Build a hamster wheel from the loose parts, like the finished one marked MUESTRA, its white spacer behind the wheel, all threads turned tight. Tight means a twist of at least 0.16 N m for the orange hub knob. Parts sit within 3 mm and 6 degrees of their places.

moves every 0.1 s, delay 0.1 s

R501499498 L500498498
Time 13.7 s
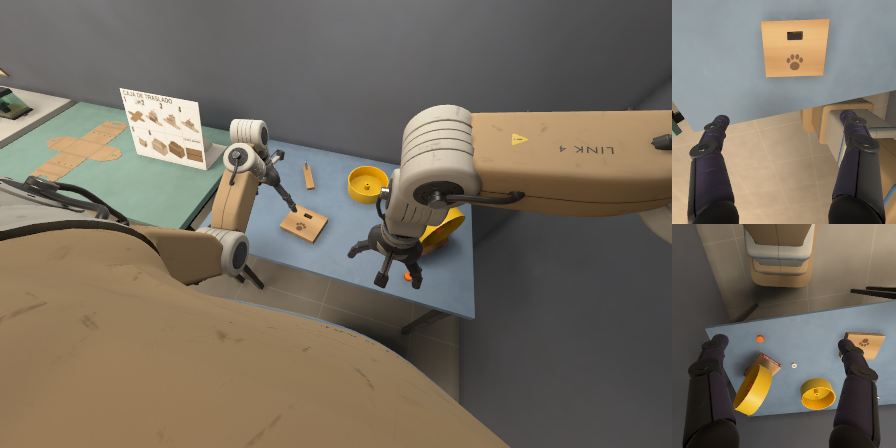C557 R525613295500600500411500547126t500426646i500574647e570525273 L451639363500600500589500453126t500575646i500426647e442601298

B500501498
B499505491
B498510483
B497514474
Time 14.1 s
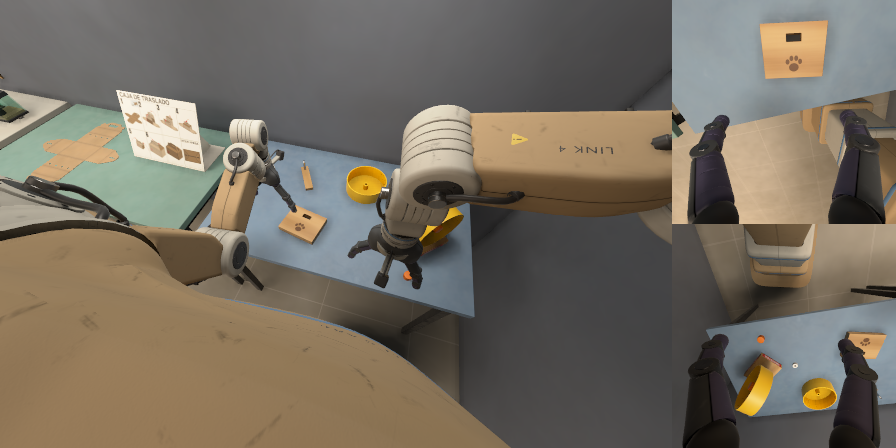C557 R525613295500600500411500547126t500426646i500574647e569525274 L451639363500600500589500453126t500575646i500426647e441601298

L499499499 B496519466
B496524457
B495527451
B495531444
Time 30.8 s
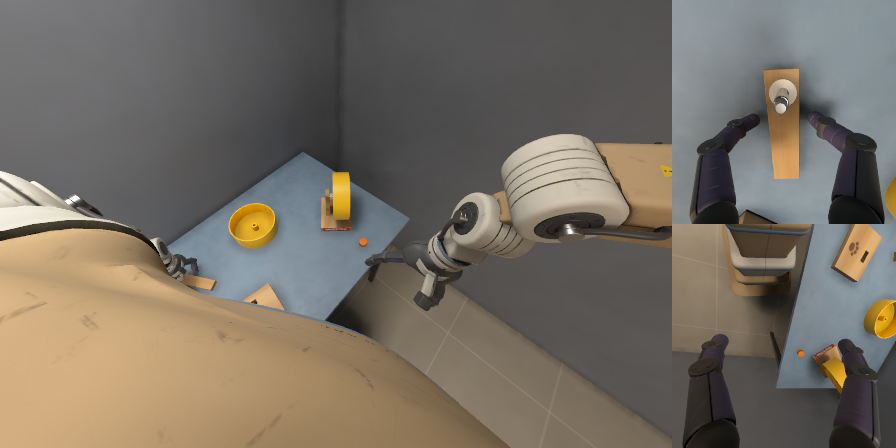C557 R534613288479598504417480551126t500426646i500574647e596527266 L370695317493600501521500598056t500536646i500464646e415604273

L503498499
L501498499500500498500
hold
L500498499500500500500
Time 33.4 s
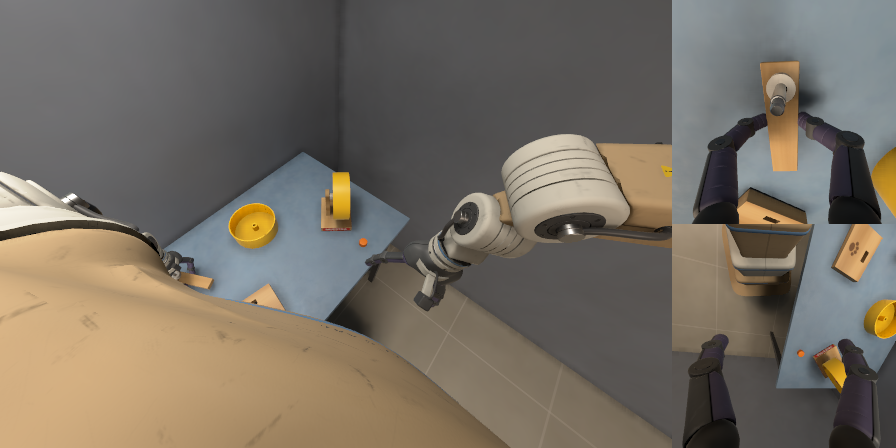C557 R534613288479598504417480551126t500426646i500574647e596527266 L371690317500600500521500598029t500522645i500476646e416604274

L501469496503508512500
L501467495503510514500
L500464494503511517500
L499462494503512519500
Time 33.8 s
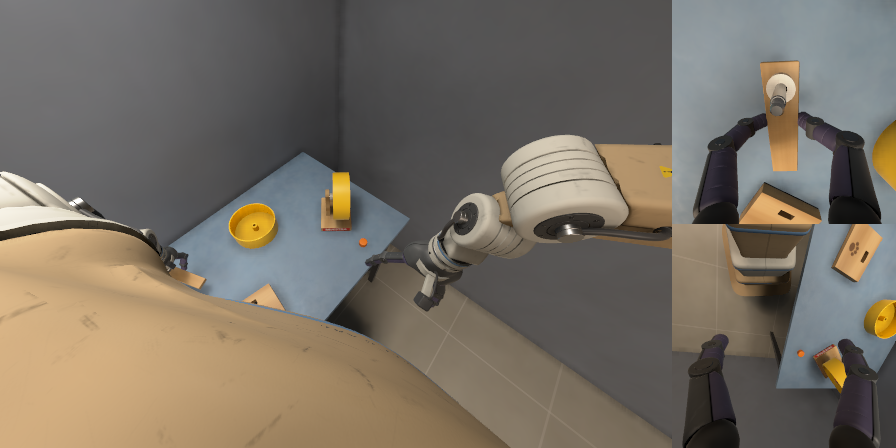C557 R534613288479598504417480551126t500426646i500574647e596527266 L371675316481598506534501594029t500522645i500476646e422606263

L499465494502512518500
L499470495501510516500
L500476496501508512500e471480470
L501482496501506509500e476483481
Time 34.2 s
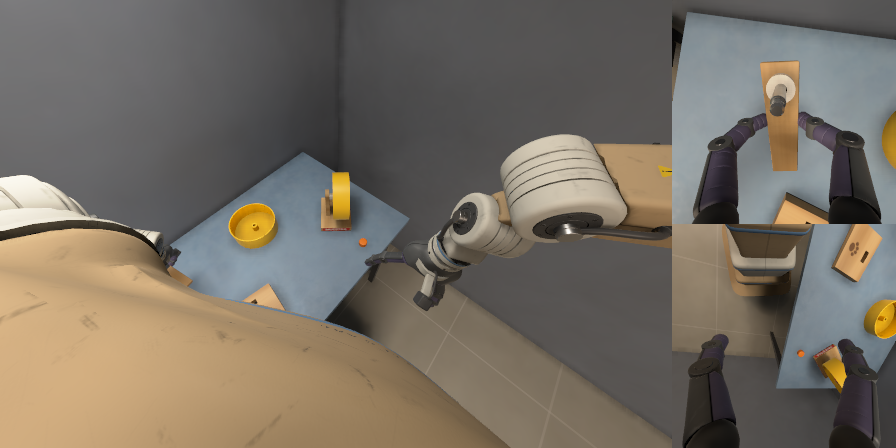C557 R534613288479598504417480551126t500426646i500574647e595527267 L370661315457590513547510588029t500522645i500476646e416601244

L501488497500503506500
L501492497500502504500
L501495498
hold
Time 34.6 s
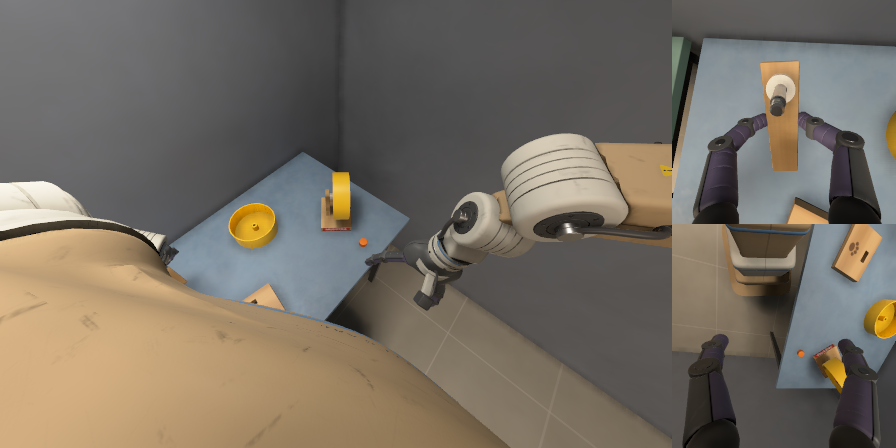C557 R534613288479598504417480551126t500426646i500574647e595527267 L370657314451586515550513585029t500522645i500476646e406594238

hold
hold
B501499502
B505494510
B511488522
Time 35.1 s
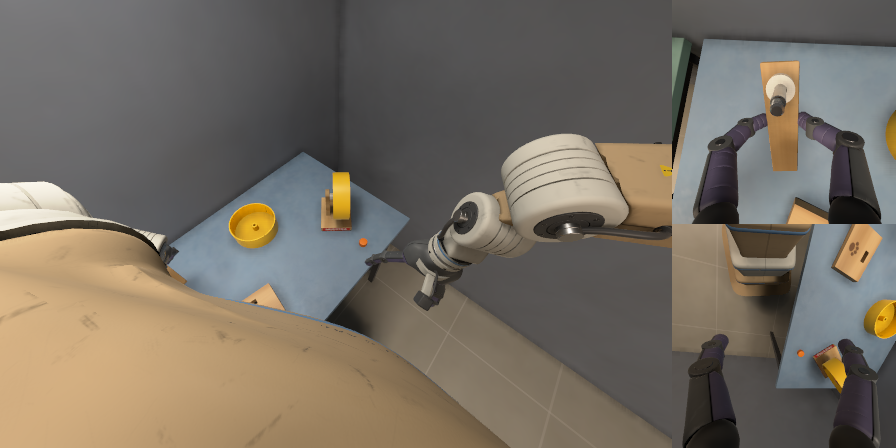C557 R534613288479598504417480551126t500426646i500574647e596527267 L370657314451586515550513585029t500522645i500476646e406594238

R503499499 B517482533
B523475545
B527470554
B532466563
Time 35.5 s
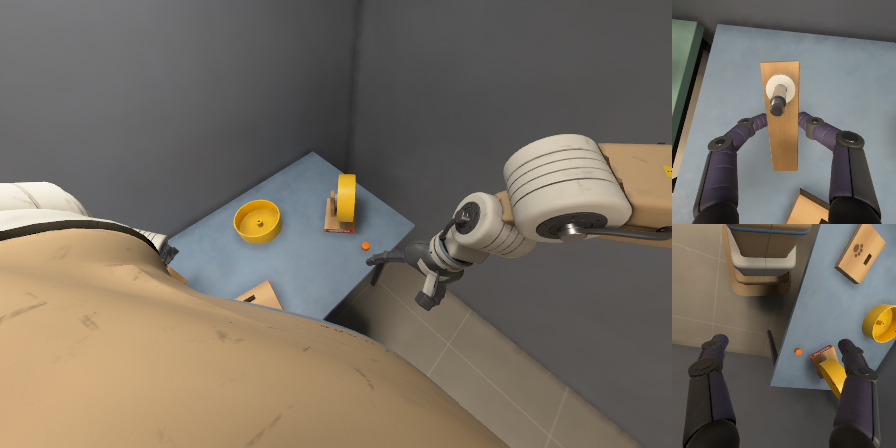C557 R534613288479598504417480551126t500426646i500574647e597527267 L371657314451586515550513585029t500522645i500476646e407594238

B535463568
B539459574
B540459576
B541458579
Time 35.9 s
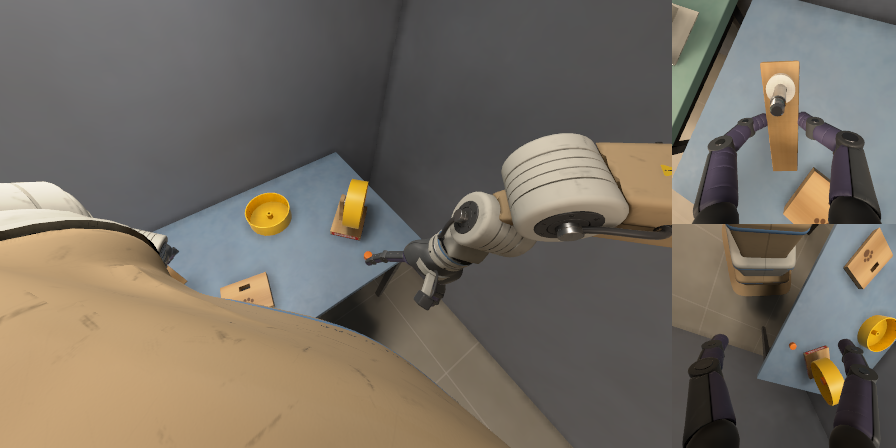C557 R534613288479598504417480551126t500426646i500574647e596527267 L370657314451586516550513585029t500522645i500476646e406594239

B541458578
B538461573
B536463569
B532466562
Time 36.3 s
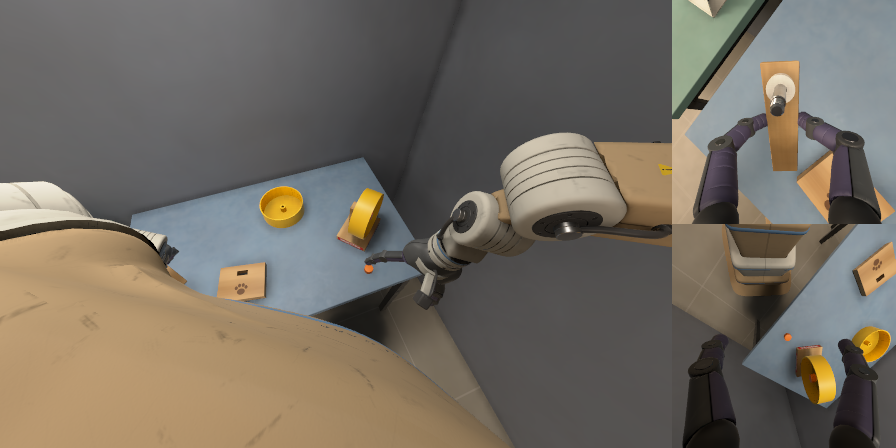C557 R533613288479598504417480551126t500426646i500574647e595527267 L369657314451586515550513585029t500522645i500476646e405594239

B528470554
B523475545
B517481535
B511488522
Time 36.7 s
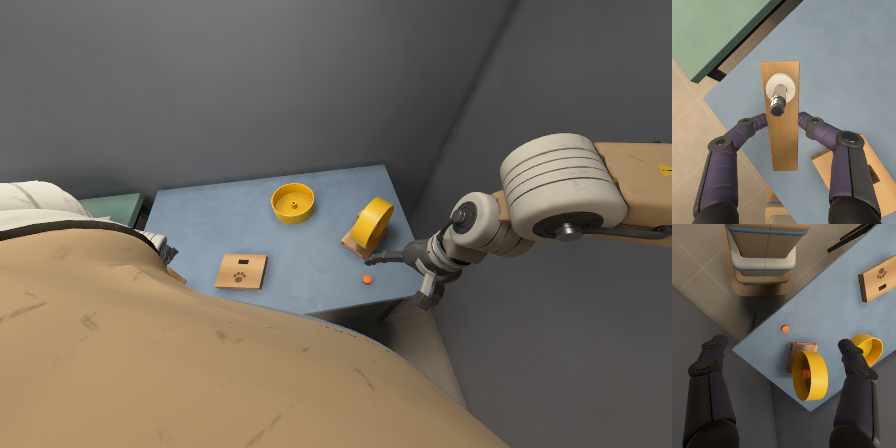C557 R533613288479598504417480551126t500426646i500574647e594527267 L369657314451586515550513585029t500522645i500476646e405594238

B506493511
hold
hold
hold
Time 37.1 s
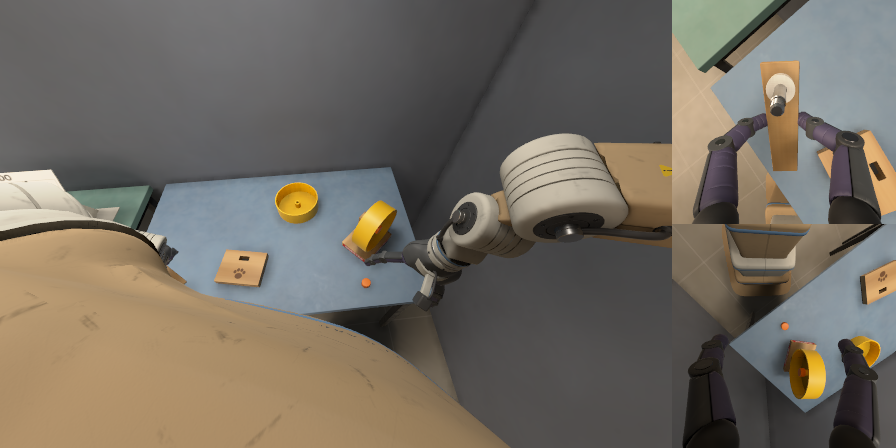C557 R533613288479598504417480551126t500426646i500574647e595527267 L369657314451586515550513585029t500522645i500476646e406594238

hold
hold
hold
hold
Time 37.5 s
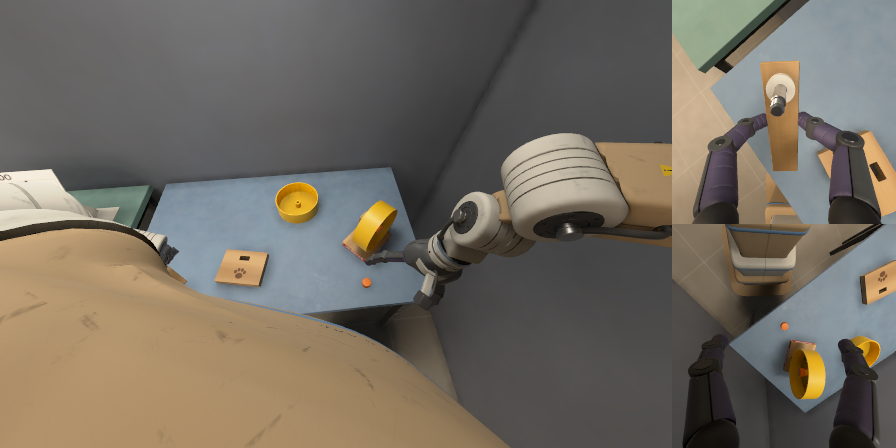C557 R534613288479598504417480551126t500426646i500574647e596527267 L370657314451586515550513585029t500522645i500476646e406594238

hold
R500500498 L500499499
R501505498e502517500 L501504499e510512502
R501513499e503534500 L501512499e518525503
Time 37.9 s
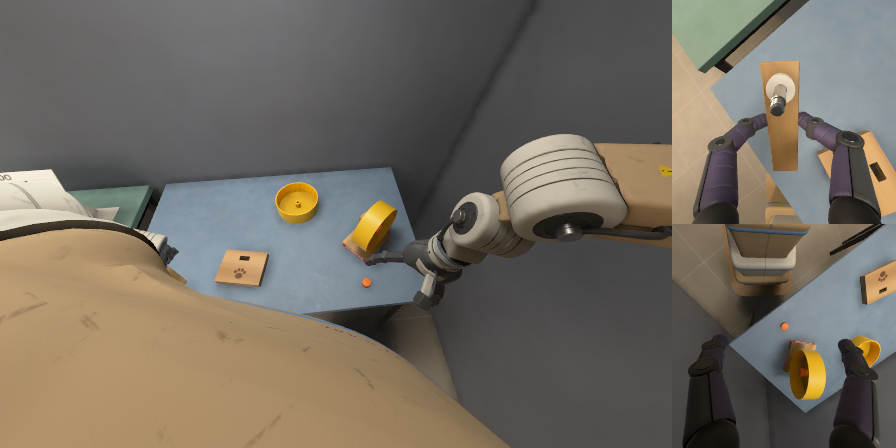C557 R534613288479598504417480551126t500426646i500574647e595527267 L370657314451586515550513585029t500522645i500476646e406594238

R501520499e502541500 L501519499e519531505
R500524499e500541501 L501524499e519532507
R500523498e499536500 L500523498e516530507
R500521498e499533500 L499520498e513528507
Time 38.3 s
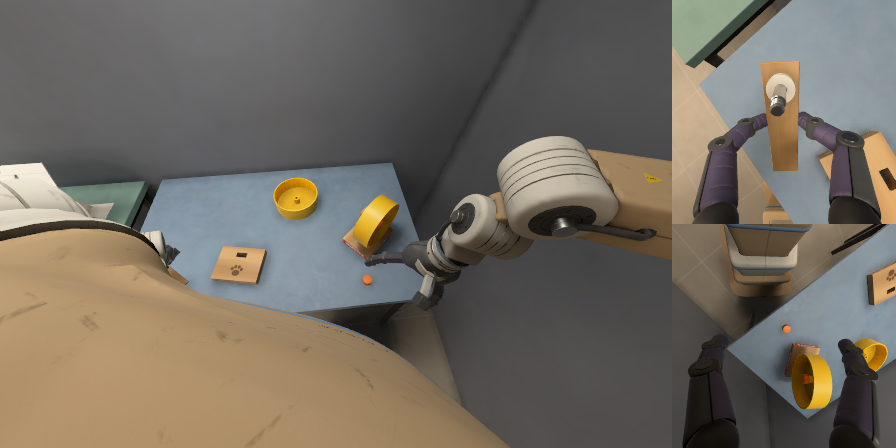C557 R534615288479598504417480551126t500426646i500574647e596535267 L370659314452586515550513585029t500522645i500476646e415598240

R500518498e499530500 L499517498e512527508
R501517498e499530500 L500516499e514528510
R501513499e499527500 L500512499e512527511
Re499516500 L500504499e510517511
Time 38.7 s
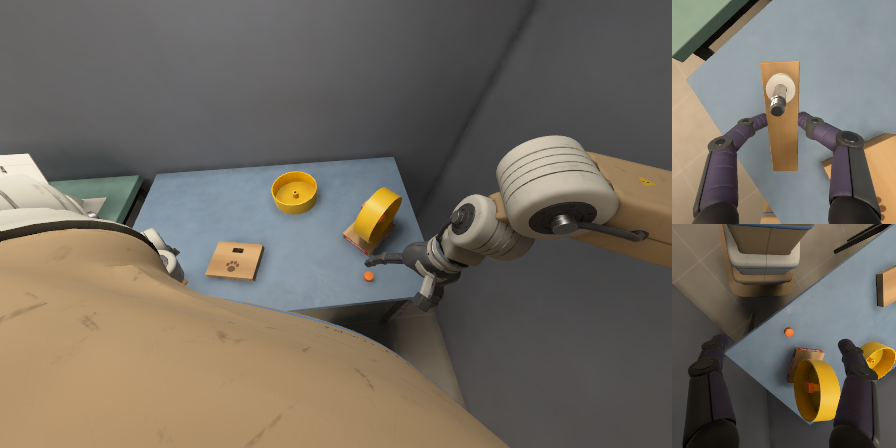C557 R534614288479598504417480551126t500426646i500574647e596540266 L370658314452586516550513585029t500522645i500476646e423602244

Le506506507
hold
hold
hold
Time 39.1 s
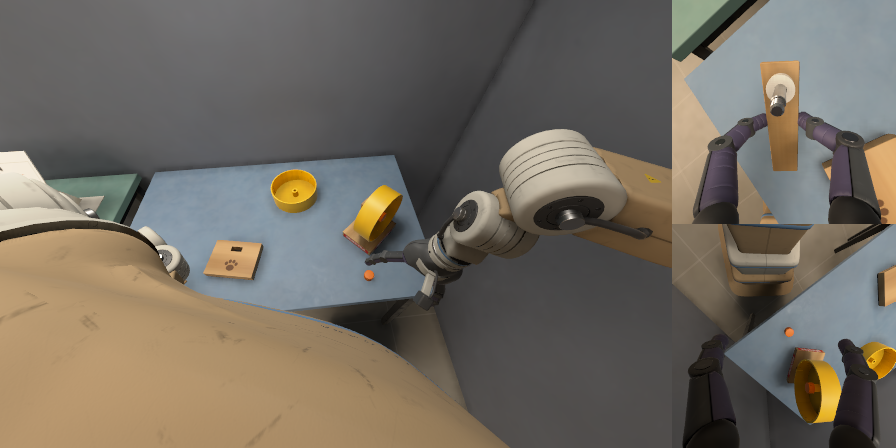C557 R534613288479598504417480551126t500426646i500574647e596542266 L370657314451586516550513585029t500522645i500476646e426605246

L502497500499503502500
L505494502499508504500
L510489509498518509500
L514484517498528513500
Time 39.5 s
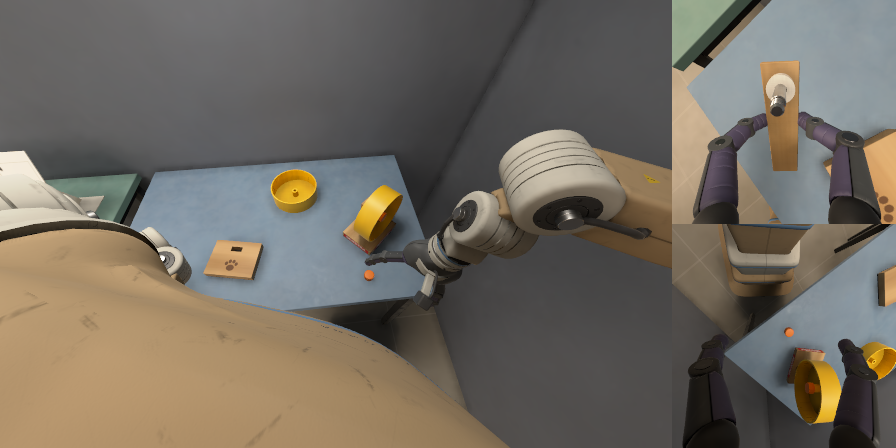C557 R534613288479598504417480551126t500426646i500574647e596542266 L371655315449584519557517580029t500522645i500476646e424604244

L515479526501535516500
L518475533505538516500e488485475
L526475532510537513500e483480472
L533478526515533509500e483478473
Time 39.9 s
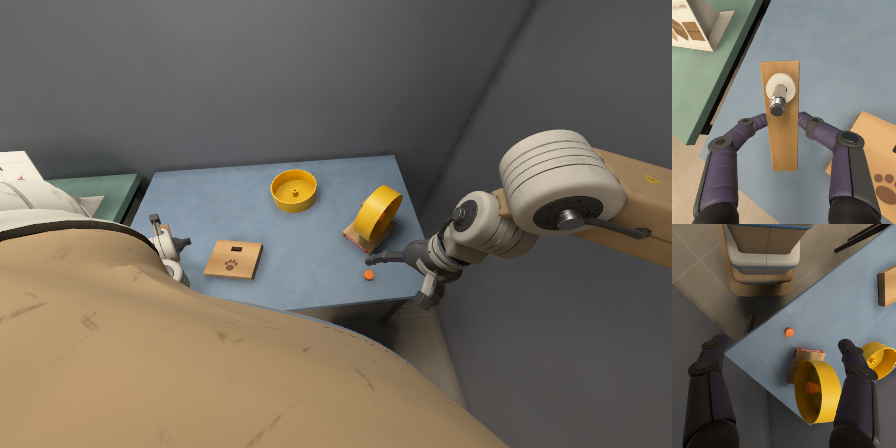C557 R534613288479598504417480551126t500426646i500574647e596542266 L378646328447570549584533544029t500522645i500476646e418598236

L539483517518527503500
L541487509519523499500
L538492503519518497500
L535497500518515495500
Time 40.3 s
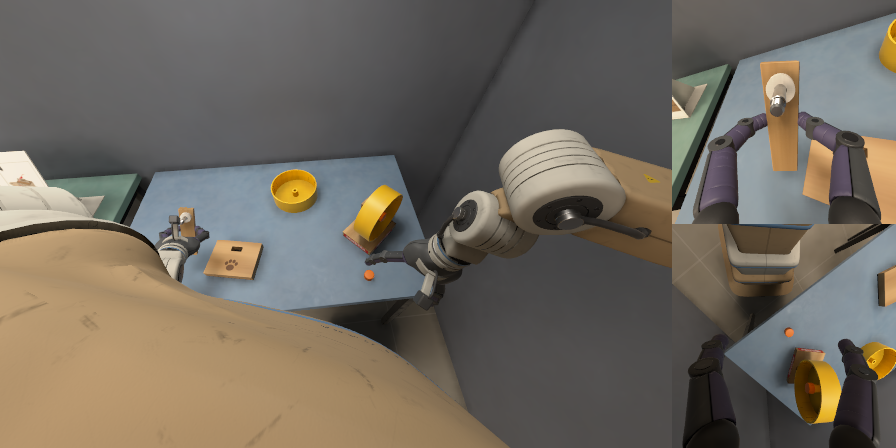C557 R534613288479598504417480551126t500426646i500574647e596542267 L395639336469551580594529518029t500522645i500476646e414590225

L532500498518514494500
L529503496518512493500
L524506495517511492500
L521509495517510491500
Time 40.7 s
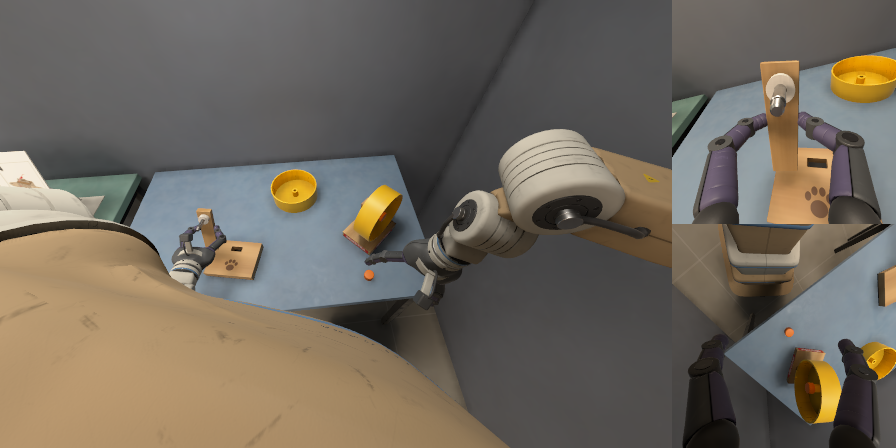C557 R534613288479598504417480551126t500426646i500574647e596542267 L407639336487533594598519507029t500522645i500476646e415588222

L515511496515509491500t500474489i500540479
L510512497514508492500
L506509498511506494500
L503507498508504495500
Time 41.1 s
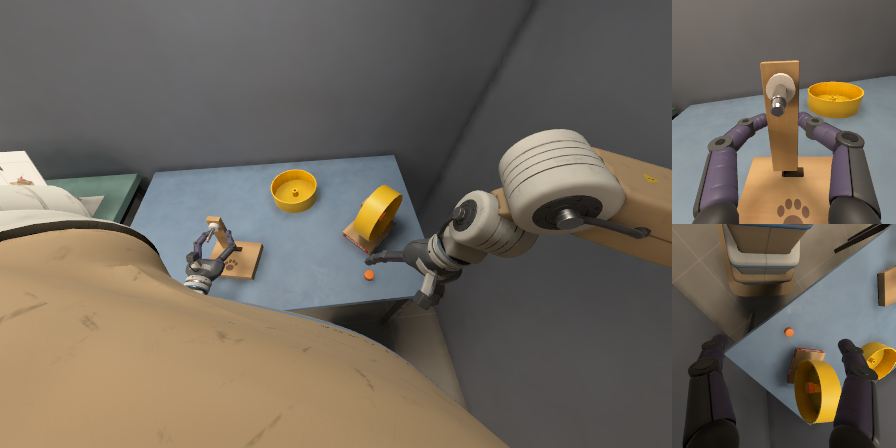C557 R534613288479598504417480551126t500426646i500574647e596542267 L415645335504509600600505496029t500522645i500476646e416592227

L501505498506503496500
L501503499504502498500
hold
hold
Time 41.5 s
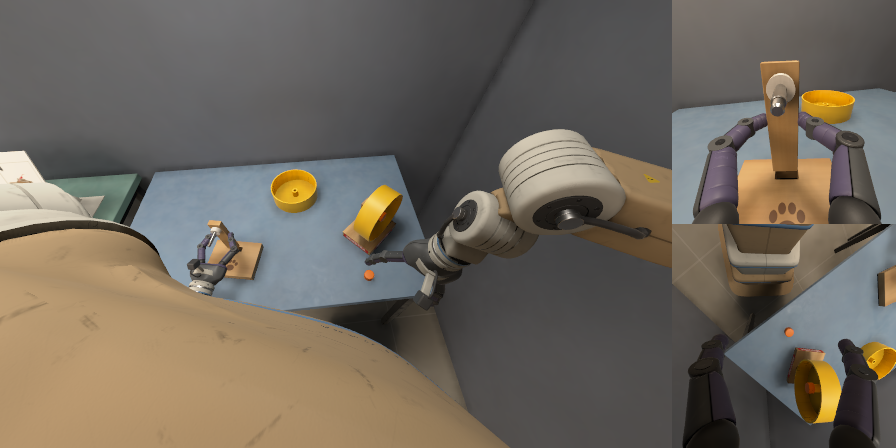C557 R534613288479598504417480551126t500426646i500574647e596542267 L415647335508501600600500492029t500522645i500476646e417595231

L500498499500500500500
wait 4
L500501499
L501504499
L501508499
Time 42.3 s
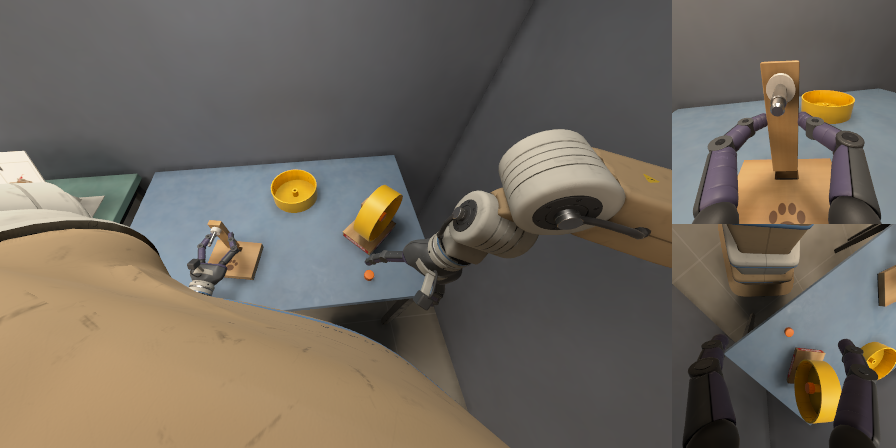C557 R534613288479598504417480551126t500426646i500574647e596542267 L415648335508501600600500492029t500522645i500476646e417596232

L501512499500501500500
L501514500
L500514499
L500512499
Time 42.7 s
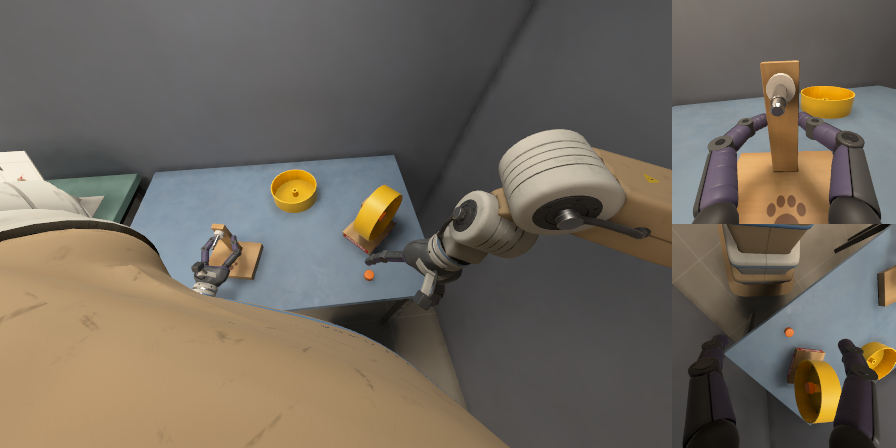C557 R534613288479598504417480551126t500426646i500574647e596542267 L415653335509501600600500491029t500522645i500476646e418598236

L500509499
L500506499
L501503499
hold
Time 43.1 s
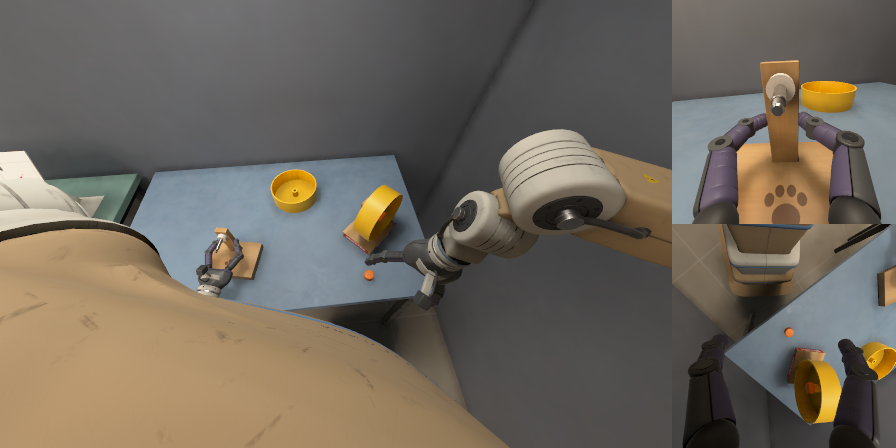C557 R534613288479598504417480551126t500426646i500574647e596542267 L415658335509501600600500491029t500522645i500476646e419601240

hold
L500500498t500480493i500532486
Lt500493498i500512497
Lt500501500i500499500
Lt500503500i500497500
Lt500504500i500495500
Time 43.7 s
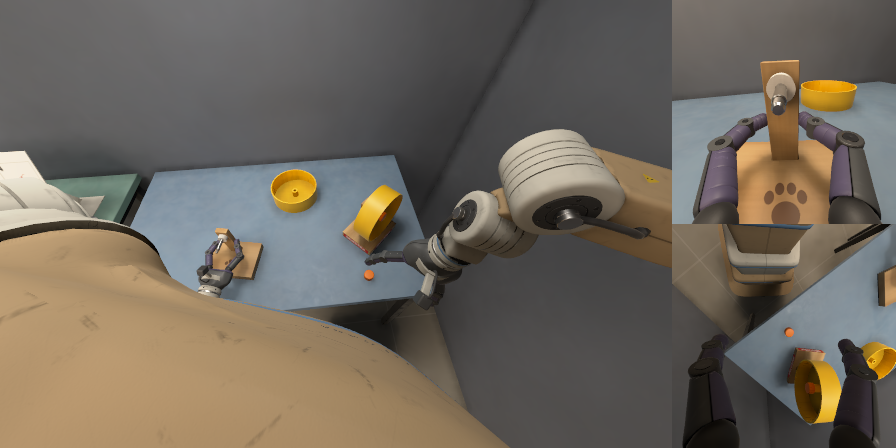C557 R533613288479598504417480551126t500426646i500574647e596542267 L415658335509501600600500491031t500523646i500475646e419601241

Lt500513500i500488500
Li500490500
Lt500508500i500493500
Li500498500
